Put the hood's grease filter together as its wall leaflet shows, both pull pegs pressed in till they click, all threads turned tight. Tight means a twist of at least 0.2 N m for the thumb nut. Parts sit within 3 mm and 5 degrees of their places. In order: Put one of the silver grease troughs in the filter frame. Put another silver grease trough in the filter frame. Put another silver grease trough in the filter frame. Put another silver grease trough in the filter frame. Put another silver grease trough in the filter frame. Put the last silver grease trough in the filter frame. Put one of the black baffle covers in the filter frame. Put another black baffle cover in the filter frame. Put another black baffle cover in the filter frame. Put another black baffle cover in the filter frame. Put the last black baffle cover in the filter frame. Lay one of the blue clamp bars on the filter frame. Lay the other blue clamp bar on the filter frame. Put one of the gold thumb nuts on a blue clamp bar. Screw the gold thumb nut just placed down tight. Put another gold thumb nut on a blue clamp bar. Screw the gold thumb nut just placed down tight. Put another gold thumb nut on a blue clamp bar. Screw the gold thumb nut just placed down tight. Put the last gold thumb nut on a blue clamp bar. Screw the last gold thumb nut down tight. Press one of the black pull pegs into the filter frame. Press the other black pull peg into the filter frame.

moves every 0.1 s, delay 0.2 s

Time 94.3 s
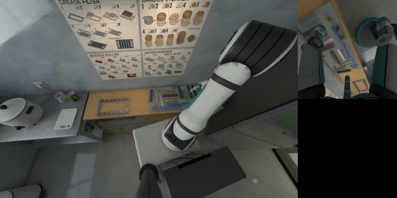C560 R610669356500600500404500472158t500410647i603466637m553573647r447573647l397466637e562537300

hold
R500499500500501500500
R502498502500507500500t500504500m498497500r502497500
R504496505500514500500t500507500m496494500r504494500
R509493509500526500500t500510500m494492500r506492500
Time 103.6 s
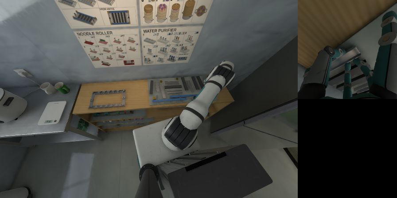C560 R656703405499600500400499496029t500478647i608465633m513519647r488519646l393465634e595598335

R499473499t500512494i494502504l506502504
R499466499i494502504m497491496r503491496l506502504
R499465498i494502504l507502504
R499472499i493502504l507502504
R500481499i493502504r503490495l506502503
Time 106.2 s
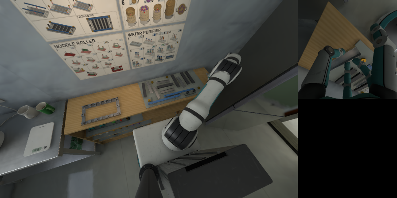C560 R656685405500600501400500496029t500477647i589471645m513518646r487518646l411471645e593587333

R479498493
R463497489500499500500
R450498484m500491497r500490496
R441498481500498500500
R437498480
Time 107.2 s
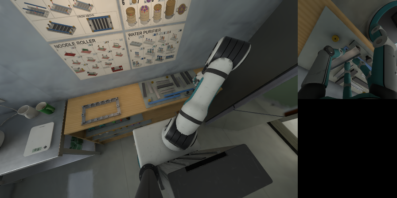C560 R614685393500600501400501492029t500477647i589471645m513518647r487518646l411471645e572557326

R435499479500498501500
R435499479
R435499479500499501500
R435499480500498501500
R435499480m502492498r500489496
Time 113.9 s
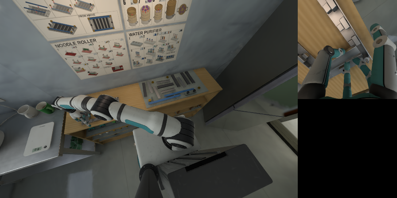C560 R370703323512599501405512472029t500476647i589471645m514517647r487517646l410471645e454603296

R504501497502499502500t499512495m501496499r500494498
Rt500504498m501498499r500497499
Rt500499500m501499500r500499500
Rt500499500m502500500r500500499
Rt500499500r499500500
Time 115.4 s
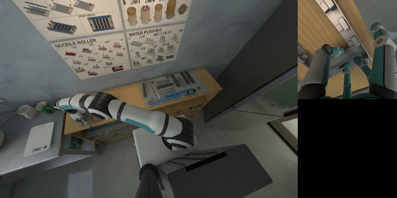C560 R371702323506600503404507472038t500472647i591470644m516522646r484521646l409471644e456596295

R525467510498492504500i506498497m499500500r501499500l494498497
R543477518498487502500i514496492m495498499r501500500l487496492
R557485525499483501500t500501500i516495490m494498499l487496492
R564490528500481500500i514495490r500501500l488496491
R566493528500480500500i509497492m497499500l490496492
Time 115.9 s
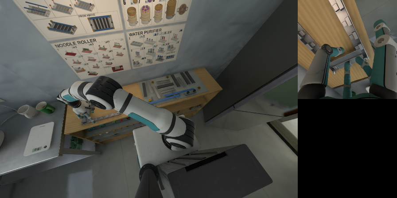C560 R387688330500600500411500455040t500472647i602467638m519523647r485521646l398467638e468570299

R563494526500480499500i506498495
R550495520500484499500l495498496
R534496514500489499500
R517498507l499500499
R507499502
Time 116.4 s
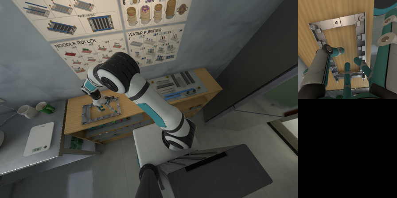C560 R414686341499600500428499431038t500473647i613463629m516522647r484522646l388463630e481557303

hold
Rl498499498
R502498500l497499497
R510499503500505500500
R521499509500512500500l499500499
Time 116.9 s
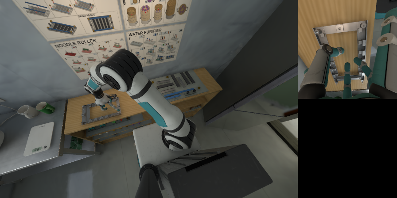C560 R417686342500600500429500429038t500473647i612463630m516522647r484522646l389464631e483555304

R538499517500522500500l499500499
R553499524500531500500
R562499527500536500500l498499498
R564499529500538500500
R565499529501538500500
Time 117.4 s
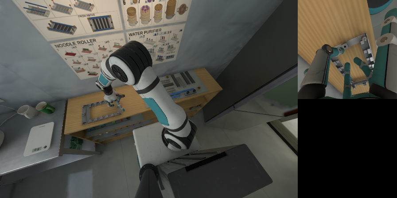C560 R438686352500600500406500467038t500473647i612463630m516522647r484522646l389464631e494549308

R565500529501538499500l499500499
R565500529500538499500
R565499529500538499500
R565499529500538499500
R565499529500538499500
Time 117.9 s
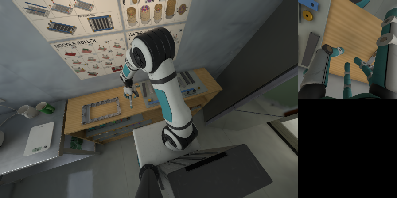C560 R473686367500600500407500537038t500473647i612463630m516522647r484522646l388464630e509544314

R565500529500538499500l498499498
R565499530501538499500
R565499530501538499500
R565499530500538499500
R565500530500538499500
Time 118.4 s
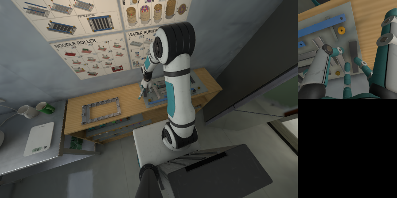C560 R504686381500600500448500586038t500473647i612463630m516522647r484522646l387463629e521544319

R565500530501538499500
R565500530501538499500
R564500529500538500500
R564499530500538500500
R565499530500538499500
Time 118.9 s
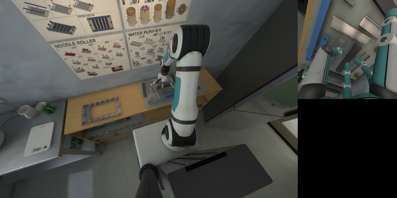C560 R539686397499600500517501598038t500473647i612463630m516522647r484522646l387463629e537548327

R565500529500537499500
R564500528500537499500
R561499528501537499500
R556499526501534499500
R543499519500526499500
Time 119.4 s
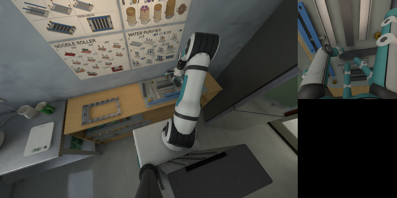C560 R573686412499600499577501563038t500473647i612463630m516522647r484522646l387463629e552558335

R528499512500517499500
R513499505501508499500
R504499501
hold
hold
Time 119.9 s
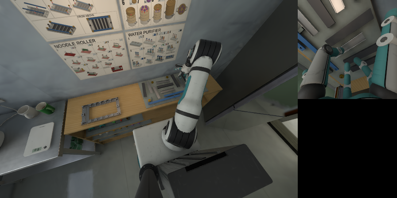C560 R590687420500600500595501533038t500473647i612463630m516522647r484522646l387463629e562567340

hold
R499499499
R498499498
hold
R499499499
hold
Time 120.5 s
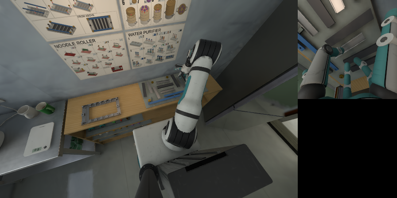C560 R590687420500600500594500533038t500473647i612463630m516522647r484522646l387463629e561567340

R499499499
R499500499
R500506499
R501514499
R501524499
R500529499
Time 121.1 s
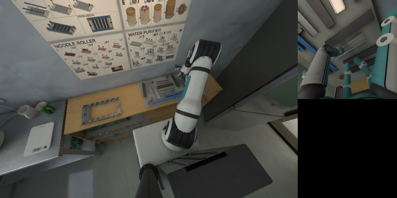C560 R589689420500600500594500533038t500473647i612463630m516522647r484522646l387463629e562567340

R500526499
R500519499
R500512499
R500508499
hold
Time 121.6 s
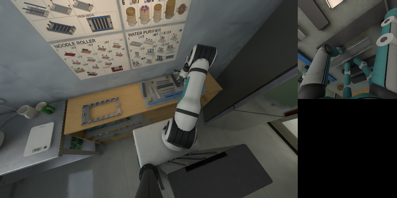C560 R590702420500600500594500533038t500473647i612463630m516522647r484522646l387463629e563575344

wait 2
Rt500504500m498497500r502497500
Rt500505500m497496500r503496500
Rt500506500
Rt500501500m497495500r503496500
Rt500504498m498497499r501498499l501500500
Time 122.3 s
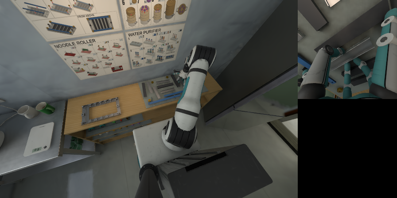C560 R590703420500600500594500533034t500476647i612463630m515520647r485520647l387463629e563576345

Rt500508496i498501501m496494497r503495497l502501502
Rt500512494i495502504m495492495r505493495l505502505
Rt500512494i494502505m494491495r505492496l506502505
R499498498t500512494i494502505l507502506
R499495499i494502505r504492496l507502505
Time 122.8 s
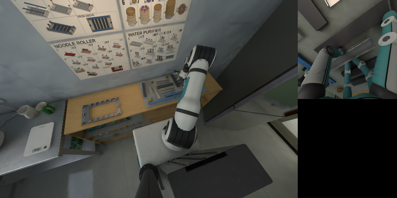C560 R590703420500600500594500533029t500477647i609465632m513519647r488519646l391465633e563576345

R500487499i494502505l506502505
R500478500i494502504r504491496l505502503
R496471498i494502504m496491495r503491496l505502503
R489468494i494502504
R478471490i494502504l505501503
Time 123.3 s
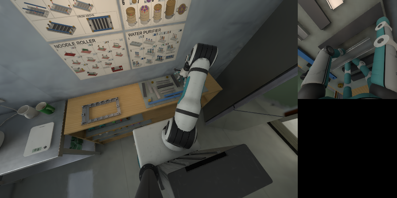C560 R589695420500600500594500533029t500477647i599468640m512519647r488518646l402468641e562571342

R464478484
R451488479i498501501m497491496l504501502
R442495475
R436499473
R435500472i498500501r503491496l502501501
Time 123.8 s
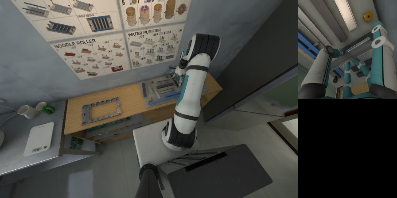C560 R568686411500600500594500533029t500477647i594470644m512518646r487518646l408470644e551557335

R435501472499501501500
R436501472
R436500472
R435500472
R435500472500501501500
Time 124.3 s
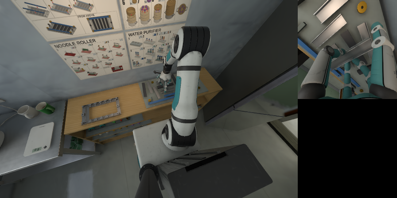C560 R533687397500600500595500532029t500477647i592470644m512518646r487518646l409470645e535549328

R436501472m498491496l501501500
R436500472
R436500473
R436500473
R436501473500501501500
